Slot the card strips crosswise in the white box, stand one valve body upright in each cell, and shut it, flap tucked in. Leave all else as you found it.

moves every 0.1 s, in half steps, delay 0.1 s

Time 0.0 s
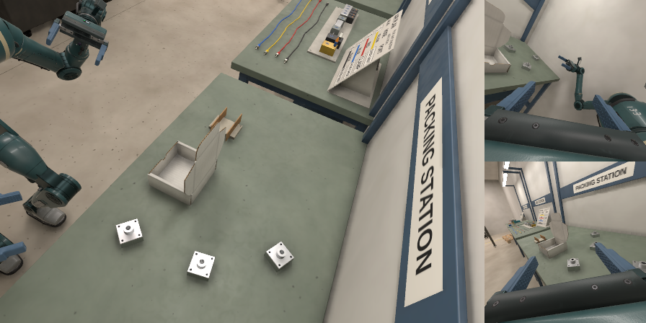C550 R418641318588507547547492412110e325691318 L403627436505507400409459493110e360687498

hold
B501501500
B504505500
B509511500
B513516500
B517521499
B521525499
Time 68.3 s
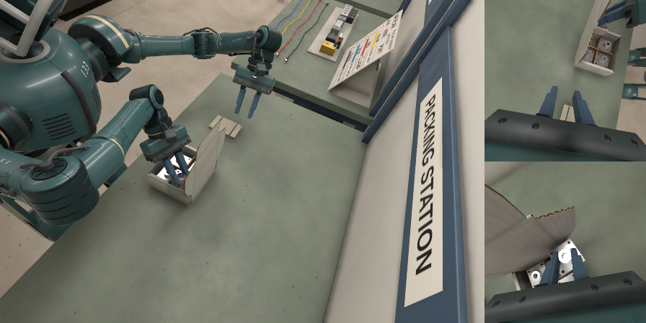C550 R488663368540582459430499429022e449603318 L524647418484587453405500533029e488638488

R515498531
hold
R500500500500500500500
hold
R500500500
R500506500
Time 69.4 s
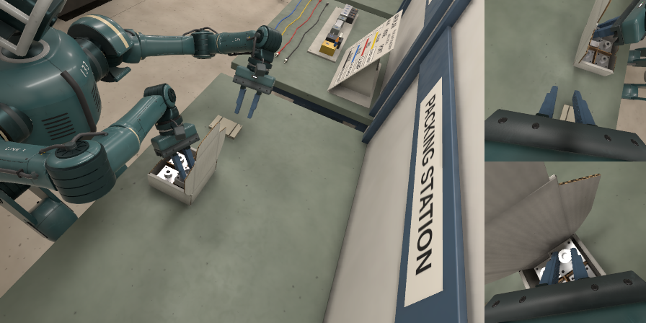C550 R490670371539582458427500432022e452607323 L524647418484587453405500533029e488638488

R500538500
R500530500
R498520500
R500510500
R500504500
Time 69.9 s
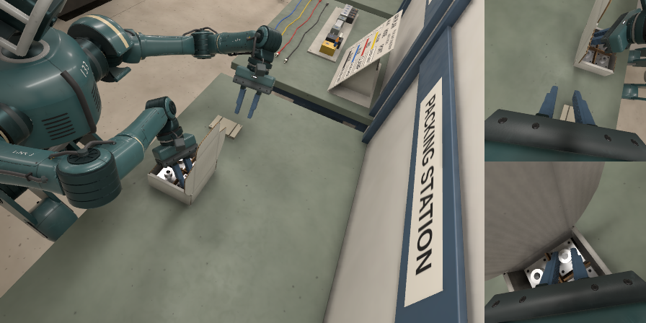C550 R490678371539582458427500432022e453611324 L524647418484587453405500533029e488638488

hold
hold
R500504500502500500515
R500504500502500500509
hold
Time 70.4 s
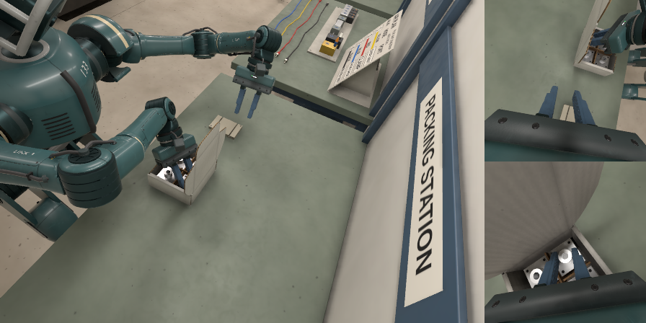C550 R490678371540582458427500432031e453611324 L524647418484587453405500533029e488638488

hold
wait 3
R498500500
R496488502
R496472504
R494456504500494502500 L490492494500502500500
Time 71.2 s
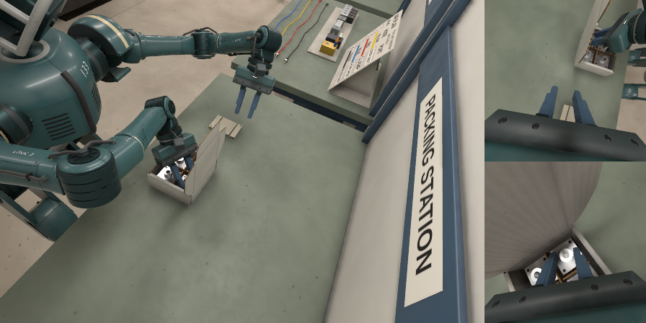C550 R489676372539582458427500432031e452609323 L524647418484587453405500533029e488638488

R488446500500484502500 L476480485500506500500
R484444493500470500500 L461472467500508500500e506484492
R482448487500456502500 L450468446500510500500e513476482
R481454481500446502500 L452476438500510500500e517484471
R479458479500442502500 L468492443500508500500e517496467
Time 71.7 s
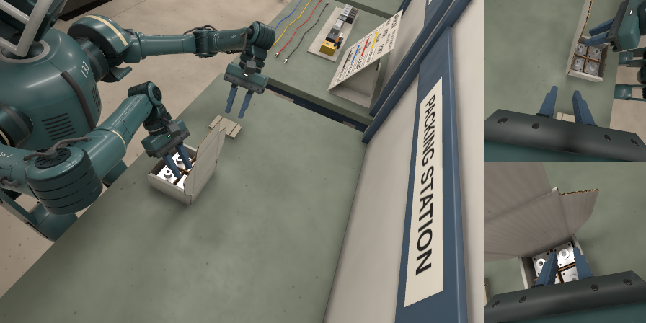C550 R485662370549583472452499412031e445602312 L514641408481587454408500540029e490635484

R477458479498440502500 L485504459e511498478
R475460479498440504500 L495504482e504502490
R475458479500438504500 Le500498500
R475458479500438502500
R477462479498440502500
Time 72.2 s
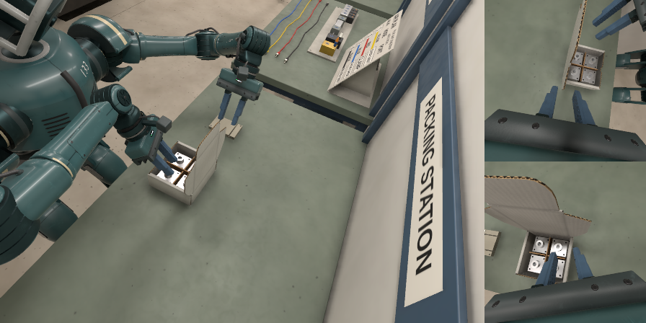C550 R478651364554584502506498400031e429601290 L512641402480587455409500541029e492634481

R483464479498440502500
R497470476498438504500
R515478471500438504500
R527484469500438502500
R535488467498438502500
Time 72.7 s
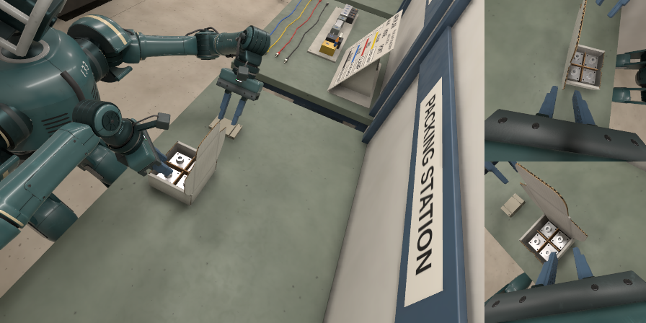C550 R479644358543586529558499418031e417610278 L512641402480587454409500541029e492634481

R537490465498440502500
R535490465498442502500
R531490471500448502500e516514507
R523494479500460500500
R514496486498474500500
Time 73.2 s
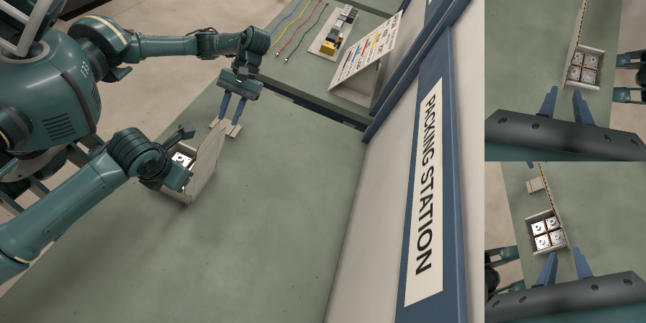C550 R487641349523586545589501455031e419616278 L512641403480587454409500541029e492634481

hold
hold
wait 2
R500500498
hold
R500500498 L500500502
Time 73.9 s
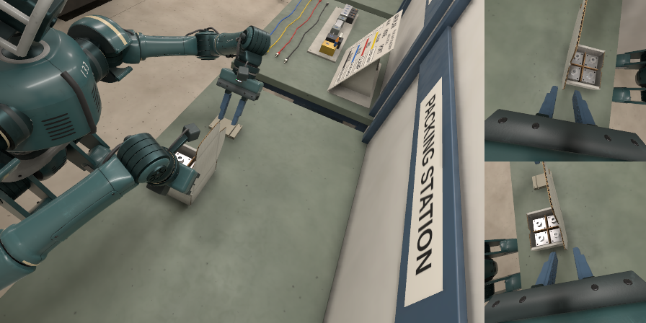C550 R488641349520587546591500459031e420616278 L512641403480587454409500541029e492634481

R502500498
hold
hold
hold
R500508504 L500508494
R502518510500500500503 L498518486500500500492
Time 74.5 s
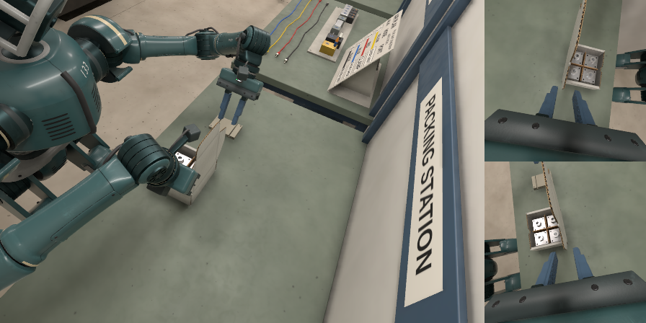C550 R488641349520587545591500459031e420616278 L512641402480587454409500541029e492634481

R503530516 L495528480
R505536520500500500487 L493534478500500500494
R505536520 L495530482
R505532518500500500488 L496520488
R506524514 L496510494
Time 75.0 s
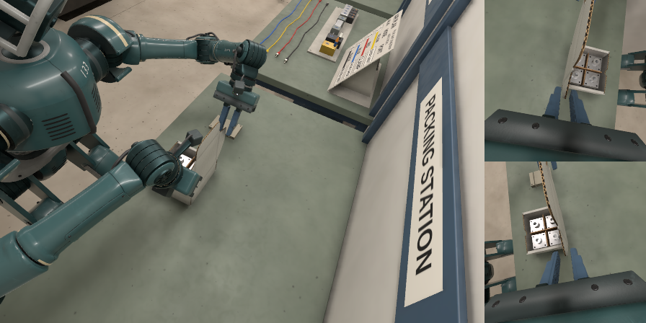C550 R489650353520587545591500459018e423620279 L511649398480587455409500541017e492638480

R504516508
R502508504
hold
hold
R500500500500500500482 L502500500500500500482
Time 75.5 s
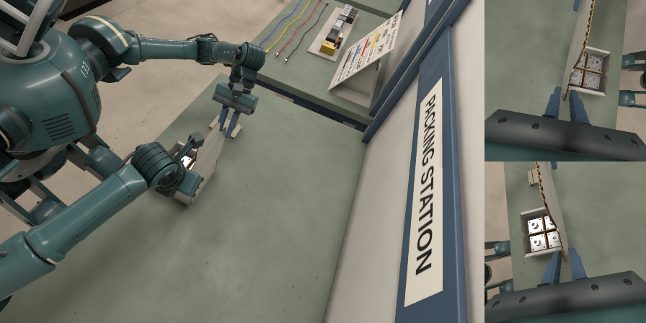C550 R490652354520587545591500459018e424620280 L511649397480587454409500541017e492638480

hold
L500500500
hold
hold
hold
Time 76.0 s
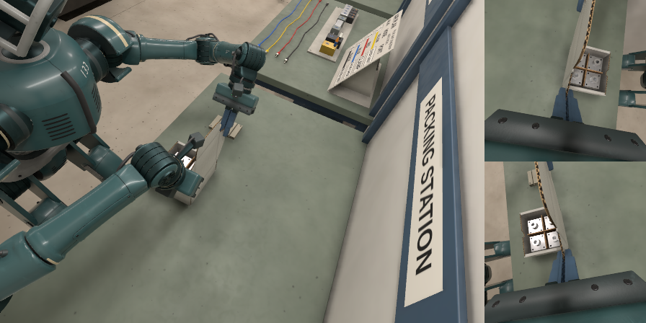C550 R490652354520587545591500459002e424620280 L511649397480587454409500541001e492638480

hold
R496500502500514500500
R492500506502532500500
R490500508502548500500
R488500510502556500500
R488500514502562500500e494462504 L500500500500500502500
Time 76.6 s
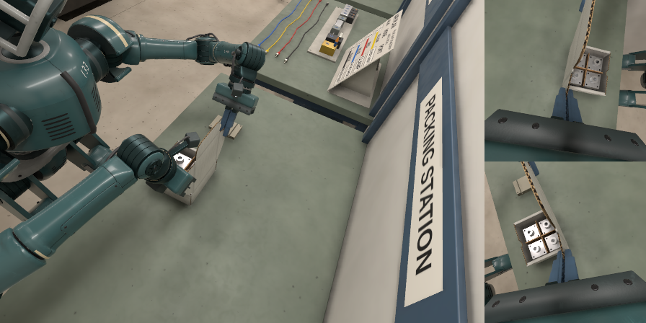C550 R488652356534587537574500432002e421617279 L511649397480587454409501541001e492638480

R490500514502562502500e504458512
R491500516502562502500e517466521
R491500516502564502500e527466531
R493502518500564502500
R495502518500562502500
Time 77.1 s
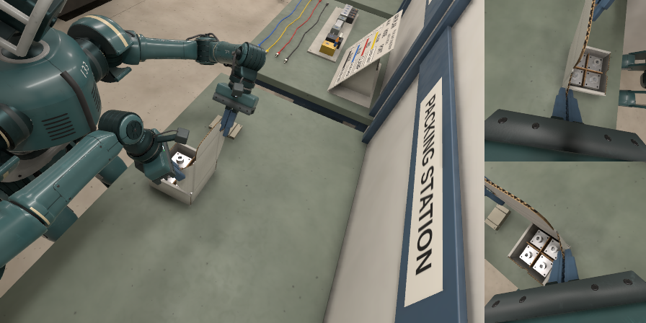C550 R486652359549586512524500403002e426607285 L511649397480587454409500541001e492638480

R497502518502562502500
R499502518502562502500
R501502518502562502500
R503502516502554502514
R502502508502528502506
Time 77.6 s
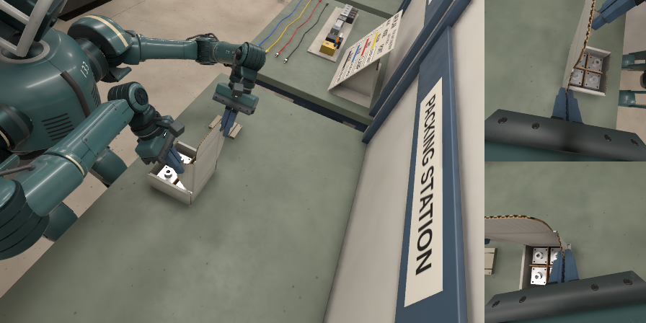C550 R486652363549586486474500404003e435600297 L511649397480587454409500541001e492638480

R500502500502498502512
R498500492500468500500
R498500488500446500519
R499500484500438500500e456526436
R501498484500436500505e454528438
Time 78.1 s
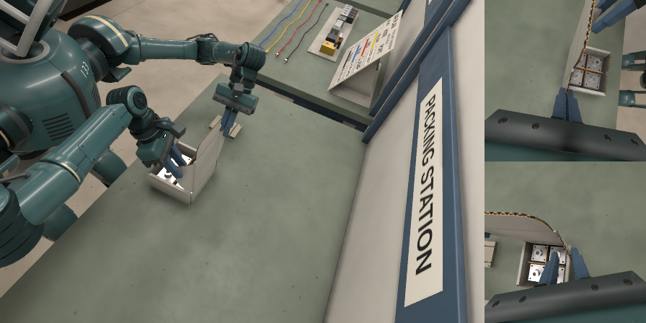C550 R486652361550587499498500400026e431603291 L511649397480587454409500541001e492638480

R499494484500438500500e456530446
R494486486500440500500e458528453
R484470489500442498500e459518463
R478452491500444498500
R488442492500442500500
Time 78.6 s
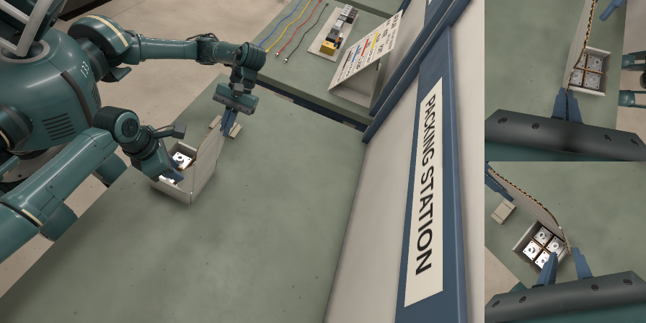C550 R483646358543586525550500414030e420609280 L511649397480587454409500541001e492638480

R506438492500440500500
R522438493498436500500
R532438497498436500500
R539448521500448500500
R542464549500464500500
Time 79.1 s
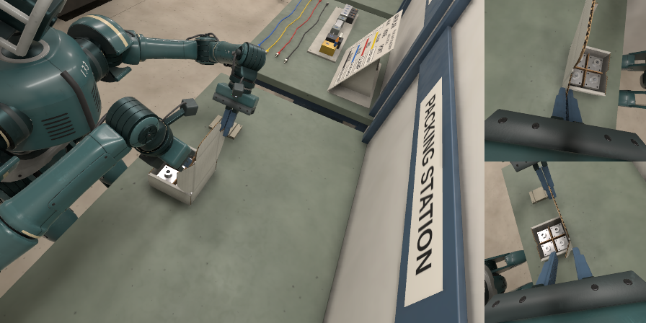C550 R489630358524587544588501452030e426609284 L511649397480587454409500541001e492638480

R543482580500482498500
R545494598
R541510595
R535522581
R526526555
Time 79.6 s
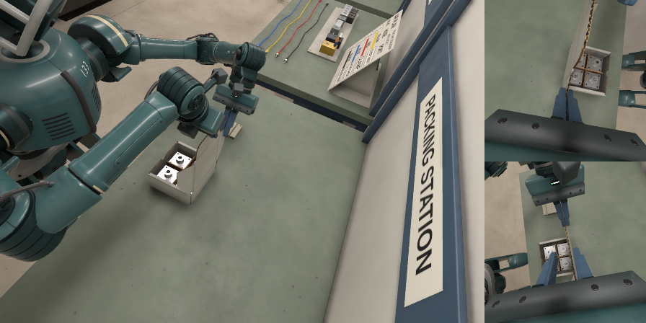C550 R500630381520587546591500459030e441607301 L511649397480587454409500541001e492638480

R515524535
R508516514
R502506504
R500500500500500500500
hold
R498498502
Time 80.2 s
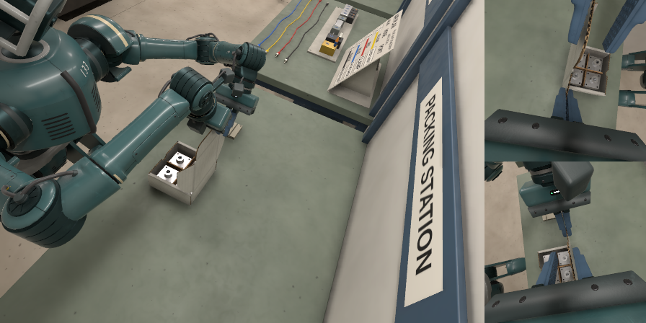C550 R502633385520587546591500459030e444608304 L511649397480587454409500541001e492638480

R490498504
R480500509e492490494
R470502513500502500500
R461506517
R459514517
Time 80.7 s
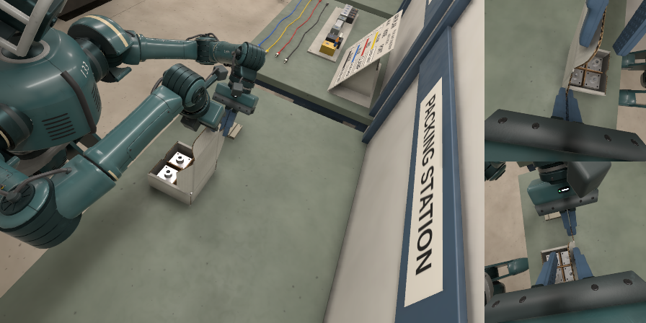C550 R497634387522586545591499458031e442606303 L510649397480587454409501542002e492638480

R461522517
R472534513
R480542509
R488538506
R494526502
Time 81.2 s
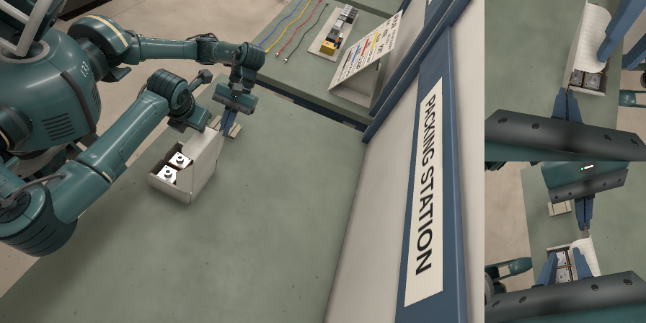C550 R491641390522586546591499458030e441608301 L511649397480587454409501541001e492638480

R498496494
R496466486
R499442474500498502500
R501434460500496500505
R508448434500490500500
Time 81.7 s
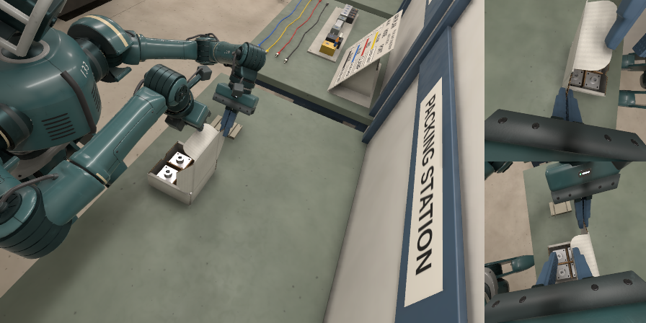C550 R490632385520586546592500460030e439606299 L511649397480587454409500541001e492638480

R517468409500482500500
R522482395500478500500
R522488393498478500500
R519502401498482500500
R517520415500486500500
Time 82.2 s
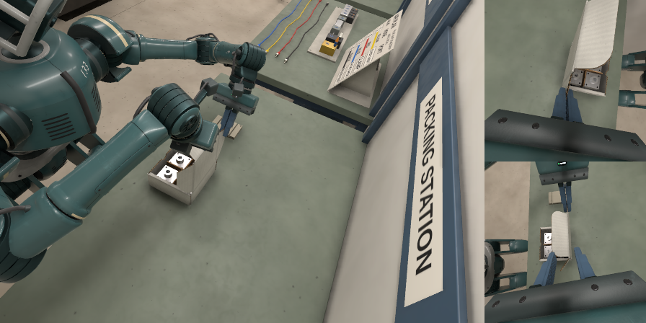C550 R495627359512586549597500476035e433610290 L511649397480587454409500541001e492638480

R512550440500492500503
R507574468
R500586494e489532482
R498580510498500500496e492530488
R497566516
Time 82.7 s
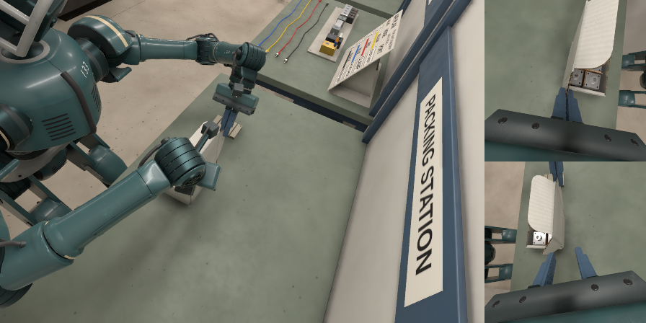C550 R496645351510587549598500480034e430619285 L511649397480587454409500541001e492638480

R498550514
R500526508
hold
hold
R500500500
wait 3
R500500502
hold
hold
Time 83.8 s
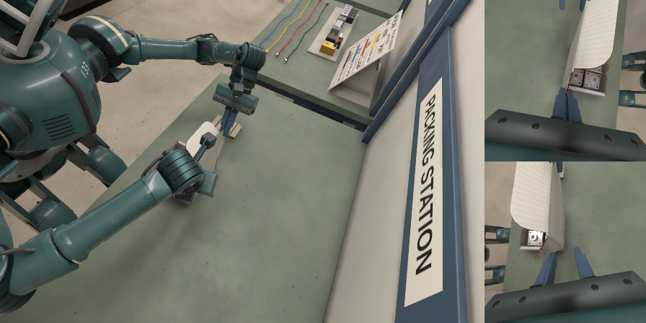C550 R496651354510587549598500480034e430623284 L511649397480587454409500541001e492638480

hold
R496500502 L496500502500486500500
R494500504 L492500502500472500500
R490500504 L488498504500458500500
R490500506 L486498502500450500500
R488500508 L486498502500446500500
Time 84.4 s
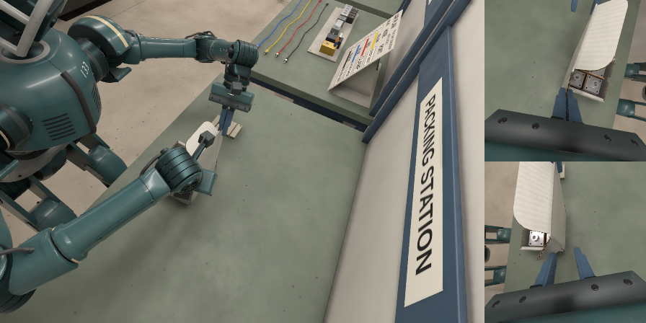C550 R494651354510587549598500480034e429623284 L509649398491587451402501519001e489638486

R488500510 L484498499500444502500
R488500512 L484498497500444502500
R490500514 L484498497500444502500
R492498514 L486498496500444502500
R491498516 L486496494500444502500
